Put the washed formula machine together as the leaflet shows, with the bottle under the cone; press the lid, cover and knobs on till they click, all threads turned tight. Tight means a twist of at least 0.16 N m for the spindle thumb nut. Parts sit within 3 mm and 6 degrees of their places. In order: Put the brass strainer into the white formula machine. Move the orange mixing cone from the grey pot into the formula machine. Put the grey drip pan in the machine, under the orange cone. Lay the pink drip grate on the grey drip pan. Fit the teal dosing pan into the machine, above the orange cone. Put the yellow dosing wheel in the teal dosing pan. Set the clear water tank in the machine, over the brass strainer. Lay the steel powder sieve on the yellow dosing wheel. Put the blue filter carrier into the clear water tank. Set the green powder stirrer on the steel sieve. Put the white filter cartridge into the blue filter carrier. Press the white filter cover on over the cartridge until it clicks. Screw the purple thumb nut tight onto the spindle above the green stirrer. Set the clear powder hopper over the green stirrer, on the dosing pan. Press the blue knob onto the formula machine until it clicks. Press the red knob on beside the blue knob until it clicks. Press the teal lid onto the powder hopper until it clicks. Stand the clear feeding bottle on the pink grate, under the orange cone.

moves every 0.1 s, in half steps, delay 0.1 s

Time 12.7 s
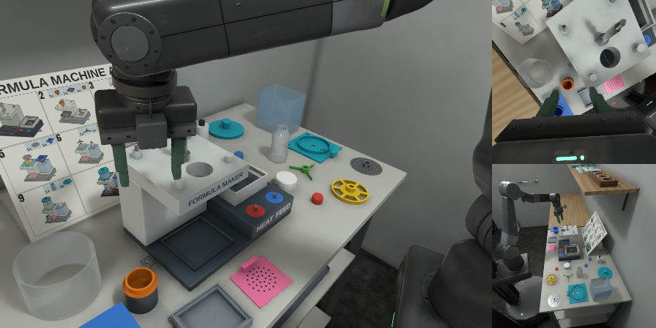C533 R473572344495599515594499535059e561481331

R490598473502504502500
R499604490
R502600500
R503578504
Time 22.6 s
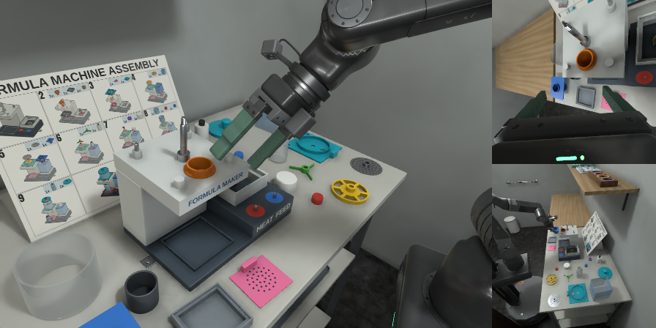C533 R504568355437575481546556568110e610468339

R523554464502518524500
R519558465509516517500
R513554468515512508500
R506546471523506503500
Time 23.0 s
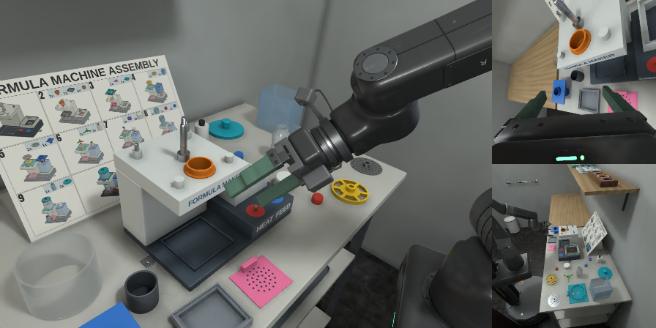C533 R508580348424564492545562565110e611468338

R501540469527500502500
R499544468531500501500
R494548462532502499500
R490552459534508495500
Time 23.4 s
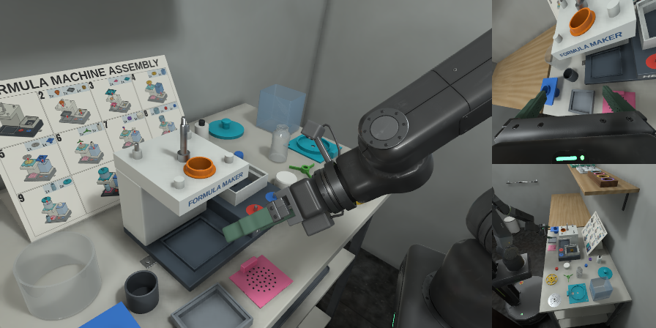C533 R508589341423564507546547576110e600469337

R488552459531514491500
R486548462528518488500
R487542466526518484500
R489540469523520480500
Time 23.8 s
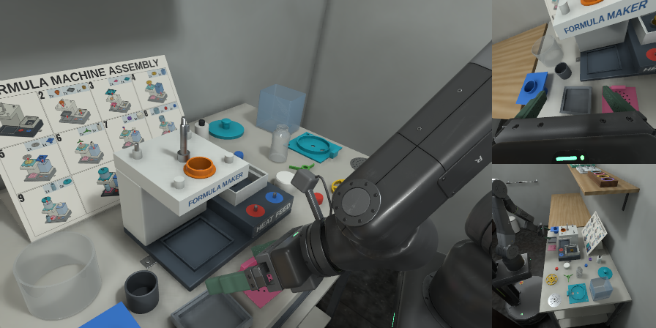C533 R505600332430565530557525578110e581473328

R490538473521520481500
R491538479517520479500
R492538487513518482500
R491540495506510489500
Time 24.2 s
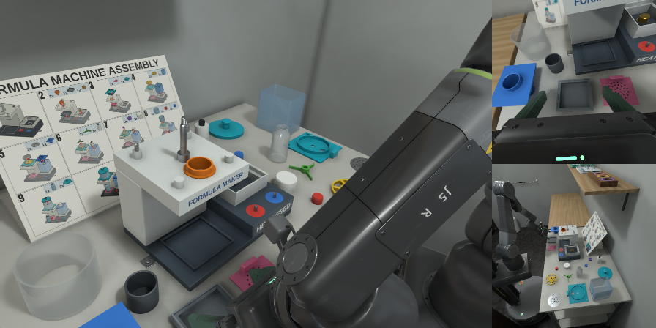C533 R503609326447569550571503571110e566480318

R490538501
R492522503
R498506502
hold
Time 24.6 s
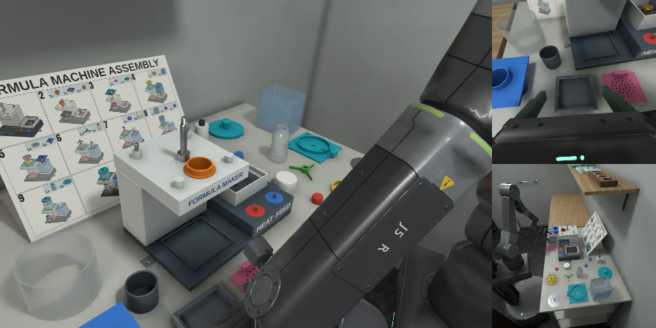C533 R501615326451569552572500569110e557486314

hold
hold
R497516509
R494532515
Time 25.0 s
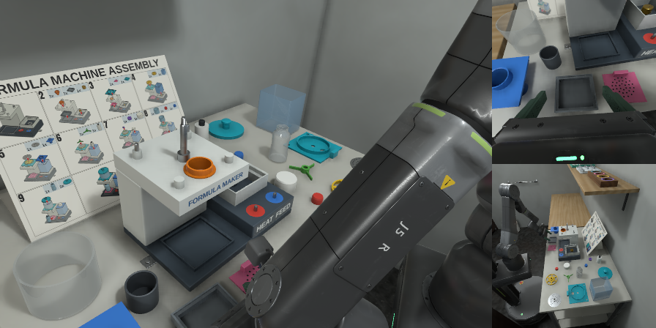C533 R501616326450569552572500569110e557486314

R492536513
R494528511500502500478
R497516507
R499506504
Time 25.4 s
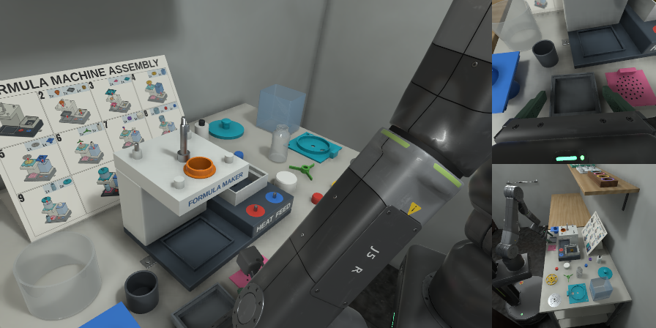C533 R499623329451569553573500568110e551491312

hold
hold
hold
hold
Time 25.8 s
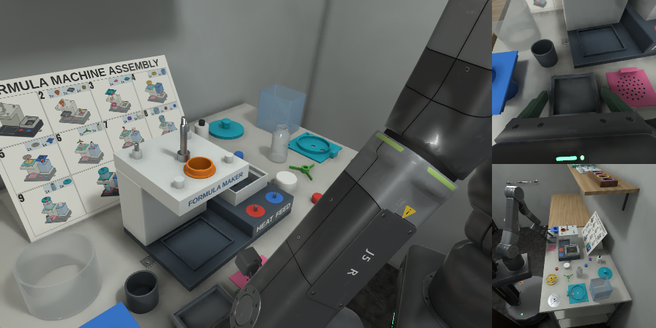C533 R499623329451569553573500568095e550491312

hold
hold
R505476505500500500492
R508454513500498500500
R520442537500494500500
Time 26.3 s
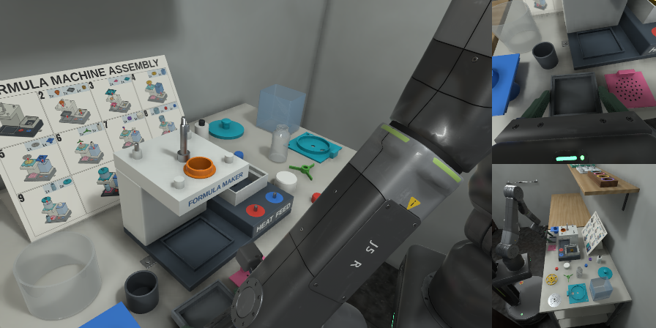C533 R499620330451570553573500569095e551490313

R530438562500492500500
R534440578500490500500
R529450583500490500500
R502478583
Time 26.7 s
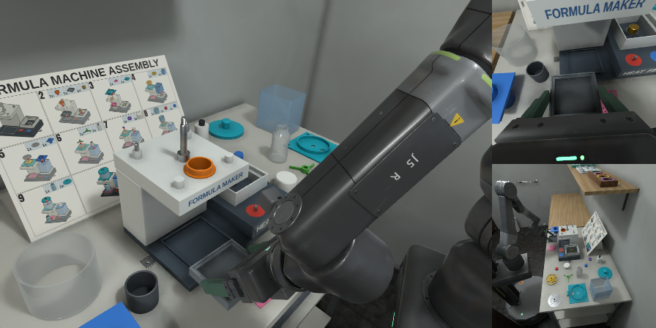C533 R505607343447570549568500573095e566479325

R473506579500498502500
R454528568
R447536554502500500500
R452534544
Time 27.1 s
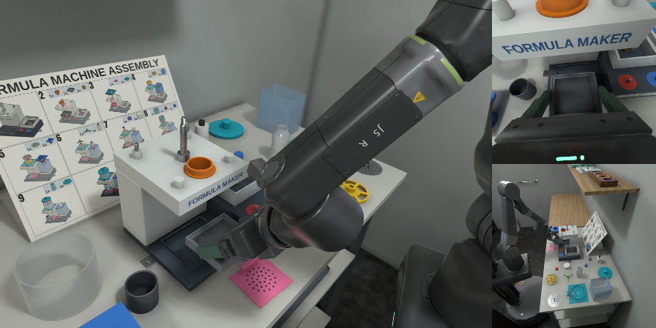C533 R499610359446570548566500575095e565479334

R457528537
R464520532
R471514525
R484508515
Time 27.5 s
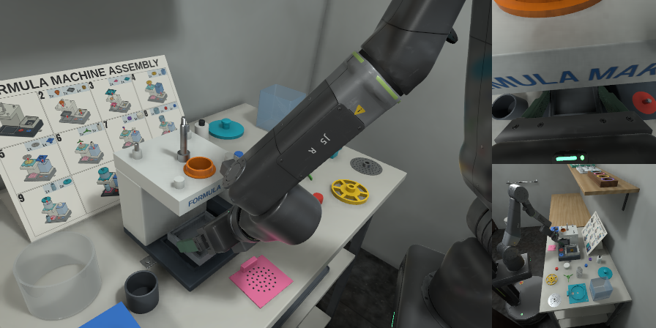C533 R490616367447570548567499575095e553485338

hold
hold
R502498500
hold
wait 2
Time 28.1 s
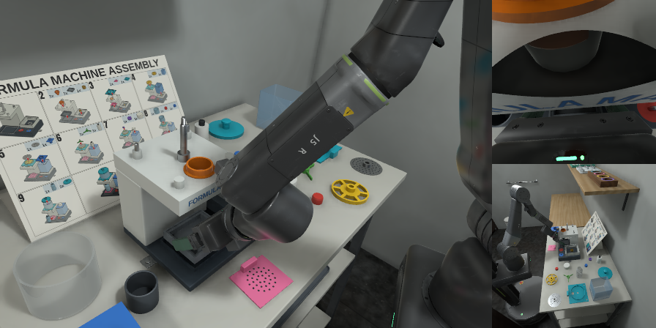C533 R488616368446569548567499575095e551486339

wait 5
R502506500
R502514500
R502514500
R502510502
hold
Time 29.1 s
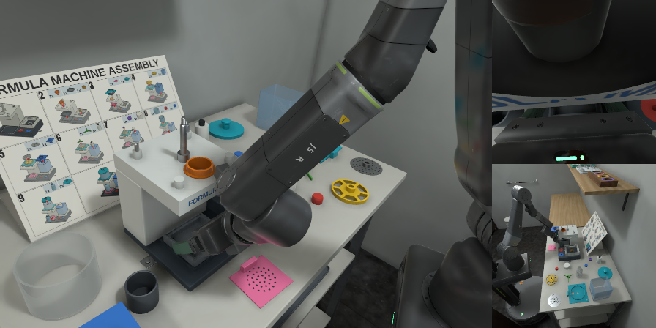C533 R488619368447569548567499575095e549488339

R502502500
R502500500
hold
R502500500500500500513
hold
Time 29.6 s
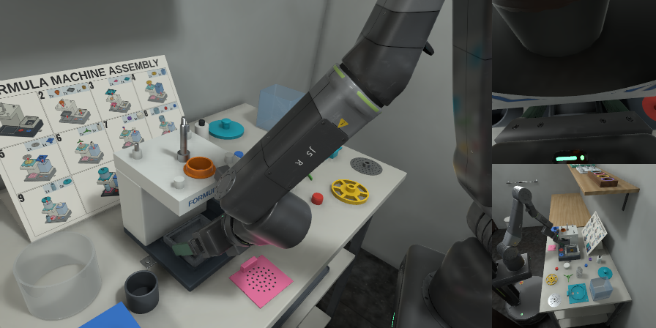C533 R488620368446569548566500575095e548488339

hold
hold
hold
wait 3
R513484492
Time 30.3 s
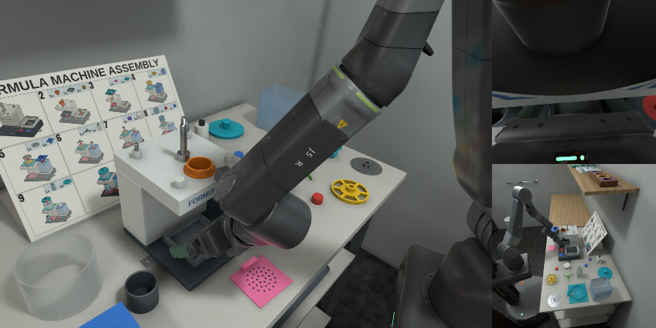C533 R488620368446569548566500575108e548489339

R525470480
R536460470
R543454465
R551446460
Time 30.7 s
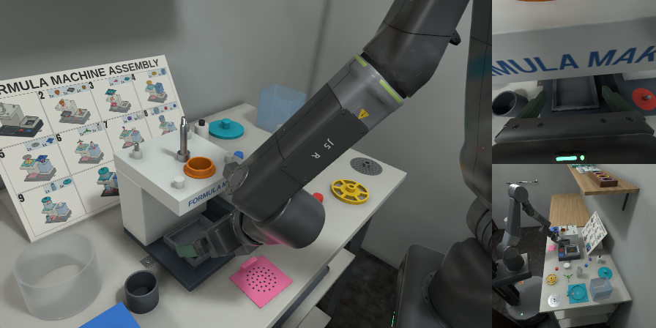C533 R493614364446569548567500575108e555484337

R558446457500500500460
R571468461505504505460
R578498470510510511460
R570528481512512514500
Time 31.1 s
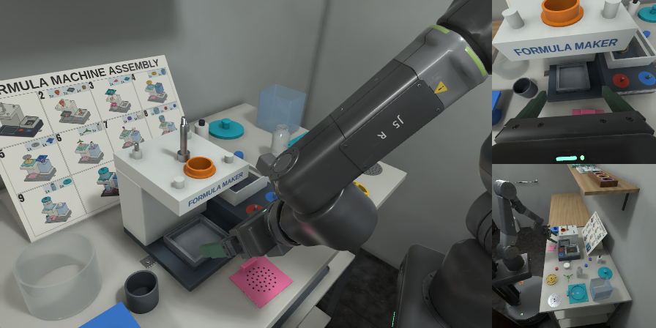C533 R505605356446568550567500574108e570476332

R558544495515512516500
R531546503510508511460
R507538509503502504480
R500522510500500500500
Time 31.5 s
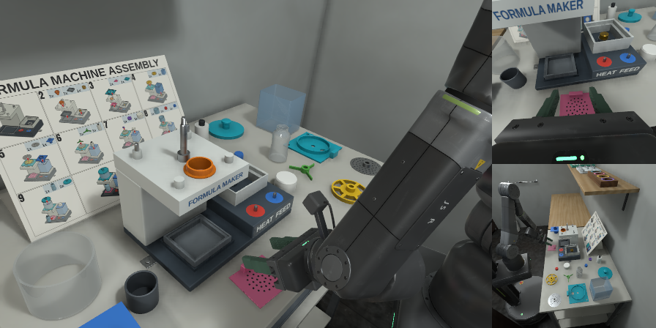C533 R517612353444557559573500569051e558484319

R499508506
hold
hold
hold
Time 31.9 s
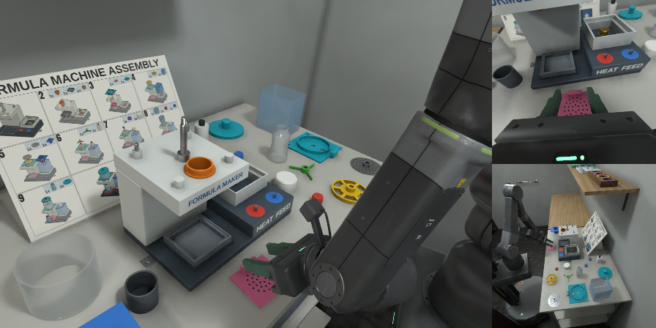C533 R517615354444557560573500569049e553487318

R493518507
R486538514
R484542517
R490532514500500500474
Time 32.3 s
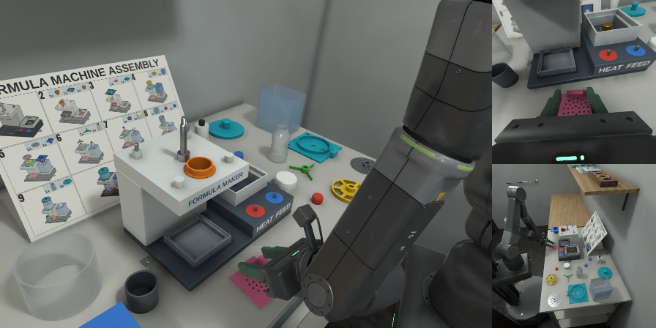C533 R515621356444558559573500569049e548491317

R495518509
hold
R502500502
hold
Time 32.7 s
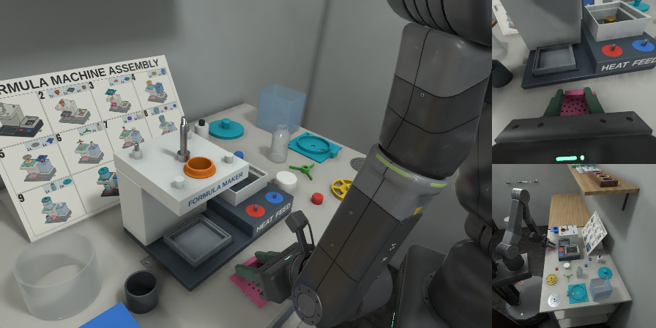C533 R513624358444558559573500569035e542496316

hold
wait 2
R500478502
R498454500
R492428501500498500500
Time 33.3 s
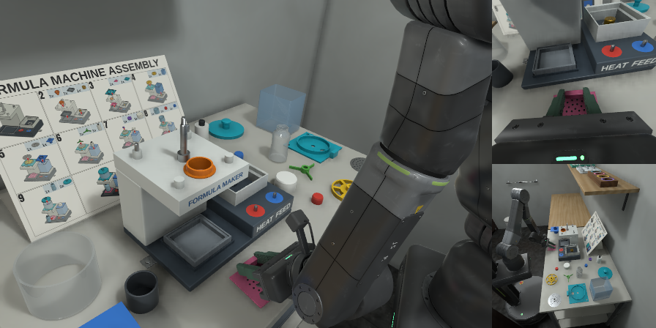C533 R513623358444557560573500569035e544495317

R486410500500496500500
R480400499500494500500
R478400499500494500500
R476400500500494500500
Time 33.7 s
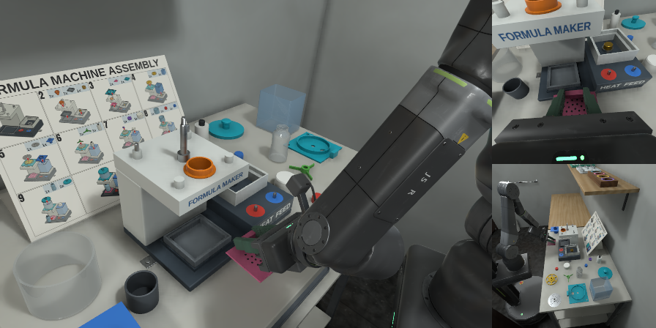C533 R510605357442558558571500571035e566479327

R473402498500494502500
R471406498500492502500
R473424498500492500500
R482494499
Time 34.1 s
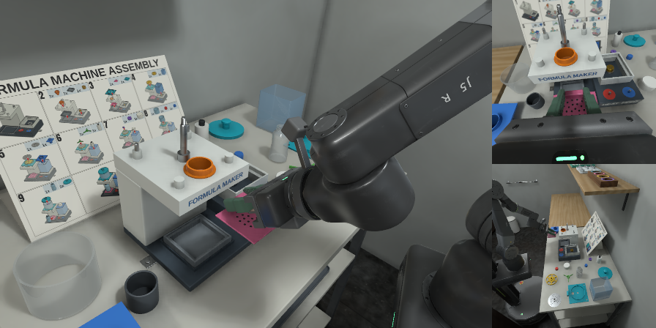C533 R504583357439557555567500574035e590470335

R490566500
R494600503
R493600507
R481590519
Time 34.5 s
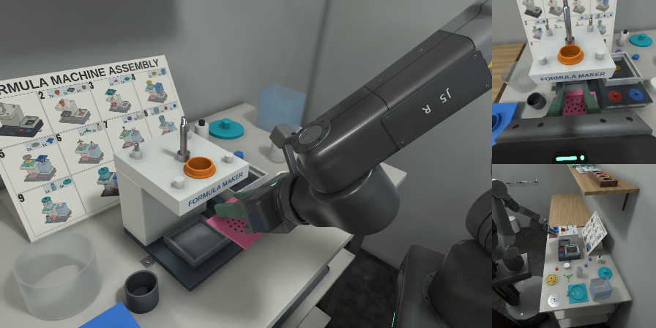C533 R501592357438557554566500575035e579473333

R464576532
R454558543
R449542548
R452528544
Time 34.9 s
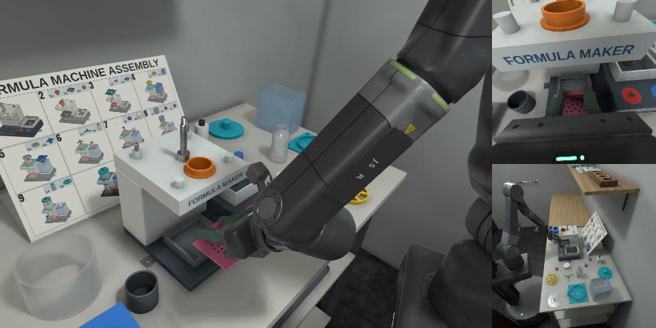C533 R494609363439557554566500575035e556484331

R459518538
R466510531
R474506526
R484502517
